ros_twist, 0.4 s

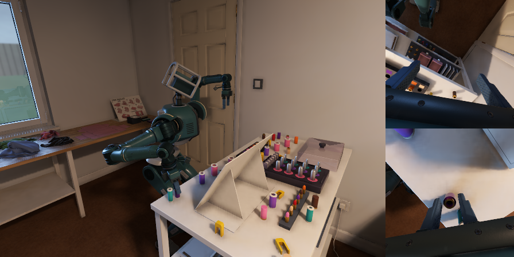R 232 -464 42, 15 15 -98, 70 -71 0, 33. L 251 370 278, 0 0 -100, 0 100 0, 110. Base. Camera 649 -1223 603, -38 88 -30, 92 39 -3

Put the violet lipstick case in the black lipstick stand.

right_twist: {linear: {x: 0.001, y: -0.001, z: -0.016}, angular: {x: 0.00, y: 0.00, z: 0.00}}
right_gripper: {position: 0.033}
left_twist: {linear: {x: 0.000, y: 0.000, z: 0.000}, angular: {x: 0.00, y: 0.00, z: 0.00}}
left_gripper: {position: 0.110}
cmd_vel: {linear: {x: 0.000, y: 0.000}, angular: {z: 0.000}}
